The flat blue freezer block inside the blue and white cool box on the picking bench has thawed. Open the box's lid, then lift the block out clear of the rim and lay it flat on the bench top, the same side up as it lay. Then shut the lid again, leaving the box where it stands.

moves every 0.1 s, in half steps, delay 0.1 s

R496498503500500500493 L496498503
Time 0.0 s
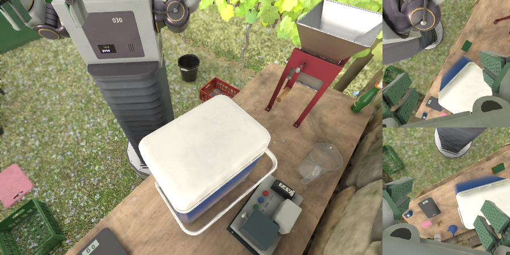C555 R427548352500600501600500503112e345514406 L495547413500600501600500503112e534532494

R503508493502504498500 L493504495496494501500e507502493
R510526476503512495479 L488514482490484500500e516506487
R521552453506522491500 L482530461484470501500e526510479
R532574433510530486477 L476548439476456503496e535512471
R536586422511534484500 L471558426470448504500e536512467
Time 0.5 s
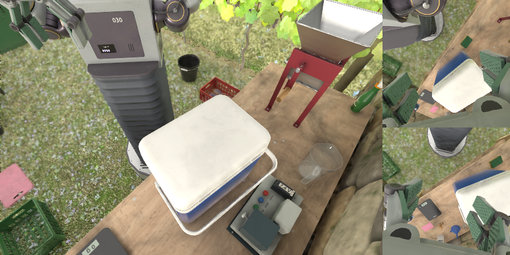C555 R430557345505600504600496491088e347516402 L492552407500600492598502520112e537534492

R538588421511536484500 L469560423466444504500e528506466
R538588423511538484486 L465562423464440505500e502488479
R538586423511538484500 L465564423462438503500e461462497
R535582428509536484478 L468560427464442503496
R530574435507532484500 L469554437468450504500e437446490
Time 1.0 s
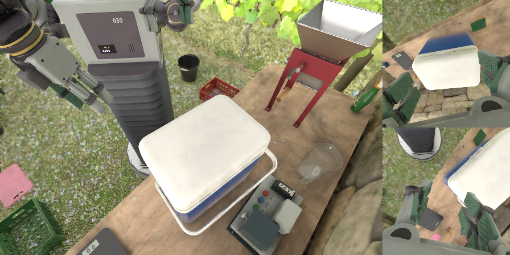C555 R442581323521597511590486458059e354527387 L484570385510593464574517565106e538531486

R527568438508530486478 L473548442472454503500e450448465
R528564444506526489500 L480546447474458503500e471456443
R527558450506524489500 L485544452476462503500e490466425
R526554454504522489500 L483542456478464502500e499470409
R523550459504520491488 L482538461480466502497e499476402
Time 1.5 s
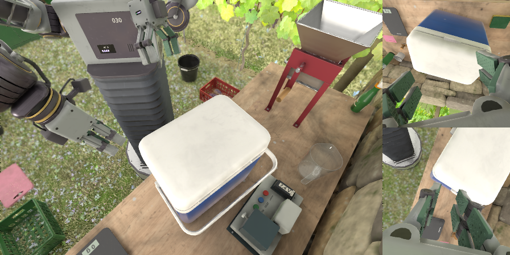C555 R449599307534593511574481436031e361539376 L479583369526583451542536583104e527518476

R518546466505518493500 L483534467480470502500e499484402
R515544471503516493500 L486532472482472501500e502490404
R515542473503514493500 L487530474484474503500e501496398
R517544474503512493496 L489532474484474503500e500502394
R517546480501510494500 L491532475484474501500e500510392
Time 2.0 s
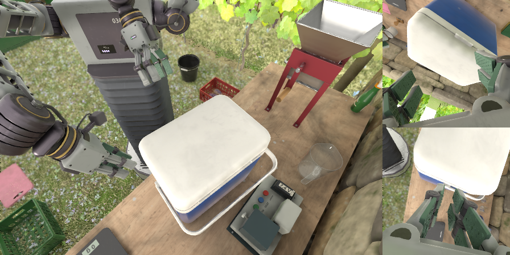C555 R455612297541591510563480425016e366550370 L476592360539575447517551584101e527514451

R514544487501508496500e506546480 L493532477484474501500e500518394
R513544491502506498500 L494532479484474501500e500526396
R511544492502504498500 L492532481486474503500e499534398
R509542496500504498500 L495534483484474503497e500542396
R508536500 L501538485482472501500e501548400
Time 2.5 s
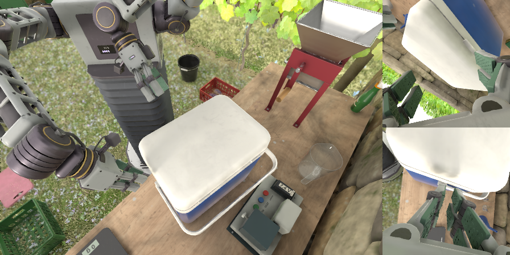C555 R459626293544589509558480421015e369560366 L475602353551569448495562578101e527519424

R507532503 L506544489482472501500e499556402
R505526503 L511552496482468501500e499564409
R501512504 L530566506478462502500e501566420
L540576517478460502500e502562435
L536562519482468501500e501548453
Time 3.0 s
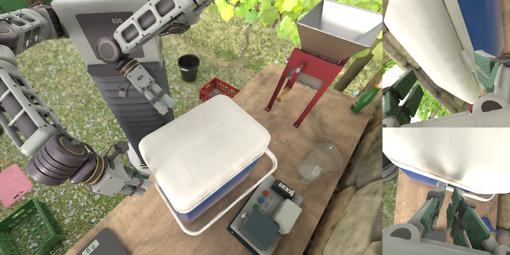C555 R461633293544589508557479421015e371564365 L480617351566561455472575560098e528534400

L523540516488478500500e500532469
L508516511494490501500
hold
R496496503
hold
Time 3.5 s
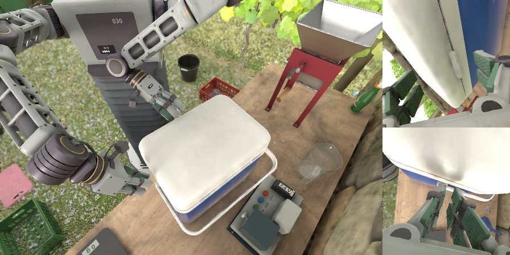C555 R461633293544589508557479421015e370563365 L485625353571558460464579550098e528541394

L498498500
hold
R497496505 L496496503
R495494507
hold
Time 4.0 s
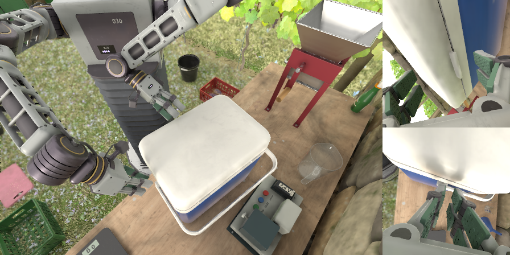C555 R461633293544589508557479421015e370564365 L485625353571558460464579550098e528541394

hold
hold
R498500502 L500496500
R503516504 L511498494
R509536504 L522500486
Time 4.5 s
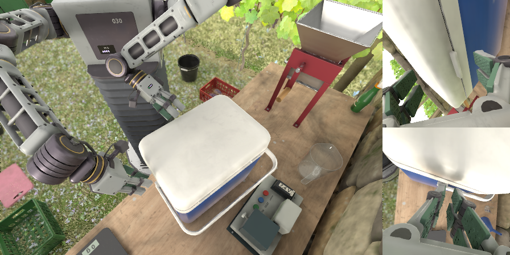C555 R461633293544589508557479421015e370563365 L485625353571558460464579550098e528541394

R509546506 L525504483
R507548507 L524506485e517514503
R501538506 L517506491e514514499
R499528506 L511502494500500498497
R497522505 L504492499
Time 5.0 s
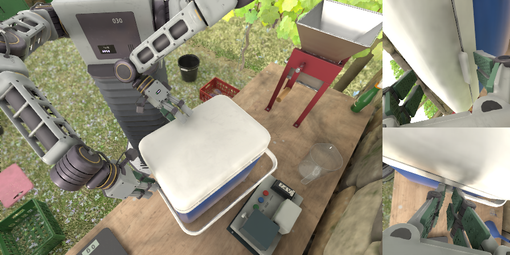C555 R464645294544589508557479421015e372569363 L492627348571558460464579550098e533543396

R499522506 L498484502
R501520506e505532495 L496478503
R502526508 L498476500
R502528508 L500474498
L501470496
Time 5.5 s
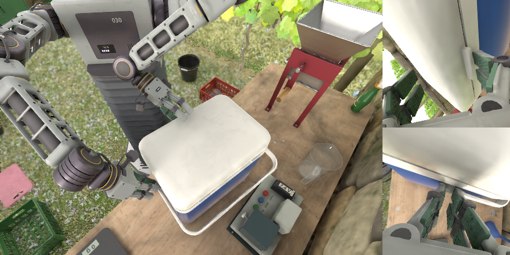C555 R464647294546588507556477420015e371572362 L492624349571558460465579551096e534542398

L499468494
L501476494
hold
L500496500
hold
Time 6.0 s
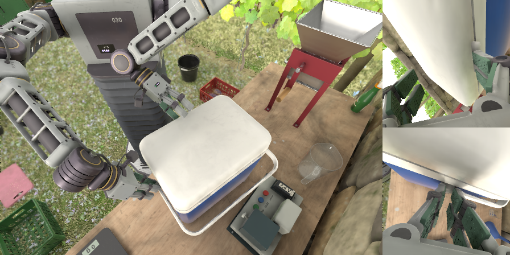C555 R464647294547588508556477420015e371573362 L492619348571558460464579550095e535541400

hold
R500530510 L494500511491502498494
R502534510 L492506522483506495490
R502538512 L492516524480508494500e484504483
R504540511 L494524522485506495500
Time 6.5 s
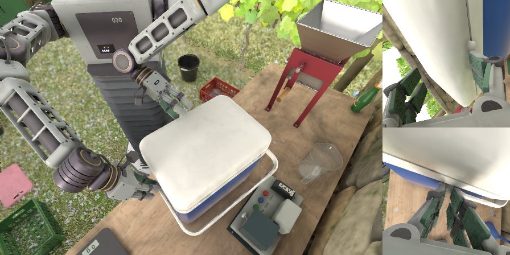C555 R464647294547588507556477420015e371573362 L491620351571552453468584544085e534540400

L500532508491502498500
R504540511502498508497 L505534495
L510522486
L511504486
R504540511 L508498490
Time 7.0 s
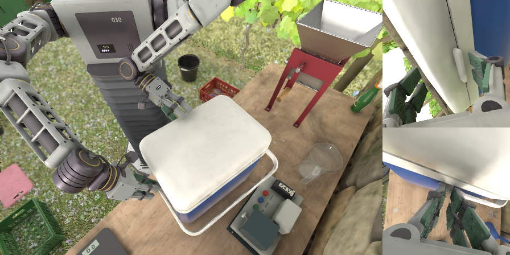C555 R464647294548587508556476420013e371574362 L491627351572548449470587540085e530542395

hold
L502498500
hold
hold
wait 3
L504500497
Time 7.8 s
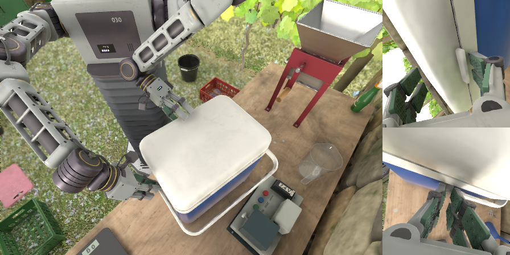C555 R464647294548587508555476420013e371574362 L492627351572548449470587540085e531542396

hold
hold
hold
L502490500
L504484497
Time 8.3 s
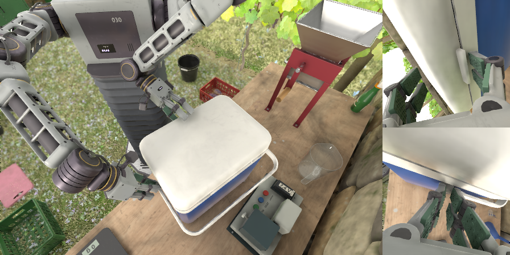C555 R464647294548587508555476420013e371574362 L493627350572548449470587540085e531542396

L504480497
L502476498500500498500
L502468498
L499464496e509494515
L501476496
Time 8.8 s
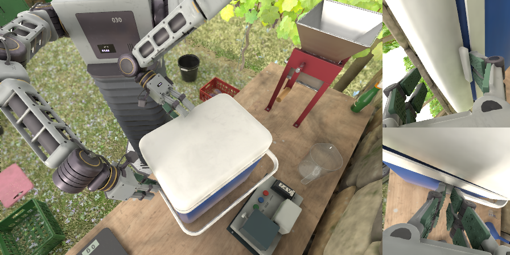C555 R464647294548587508556476420013e371574362 L493622350572548449470587540085e533540399

L501484496
L502488498
hold
hold
hold
R500514508500498510508 L506474491503504506500
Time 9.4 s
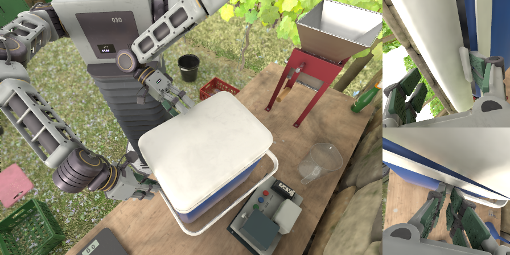C555 R464647294548587508555476420013e371574362 L493619350572548450470587540085e534540401

R493488505500498510517 L511444484506506509493
R480458494 L518412476509506513500e556498571
R466426482499500504515 L519390472509508513473e557506573
R446414472 L521384470507508513500e547508564
R430418467500500502523 L522390465506508511470e534510548
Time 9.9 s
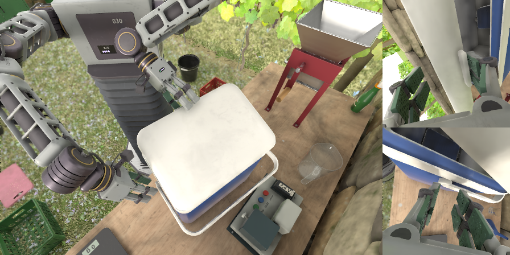C555 R461640291545589508557479421039e369570363 L497603345565558450465581547070e545539415

R424432466 L526400456506508511500e525510534
R427450469500500500527 L534408446508506511477e516510521
R432462474 L539420437506506511500e510508508
R435468478500500500520 L549434429506506511500e506510497
R446474482 L561446417507506513500e502510487
